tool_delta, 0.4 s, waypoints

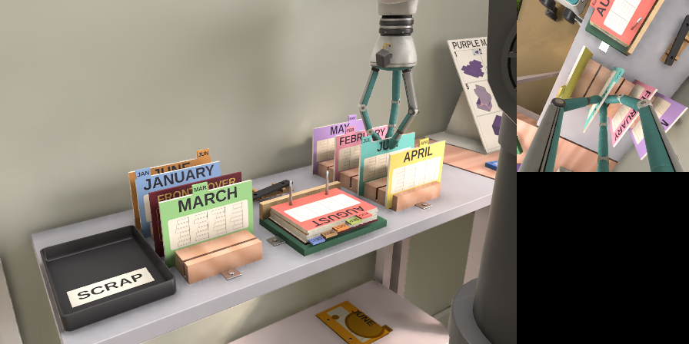R 248 262 852, 0 100 0, -52 0 85, 5, tips 0 -10 200, 7 5 199, -5 4 200. Base. Camera 1144, -1 35 94, 100 2 0

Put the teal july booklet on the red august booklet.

R519503343500521515514t500520492i477485489m523486488
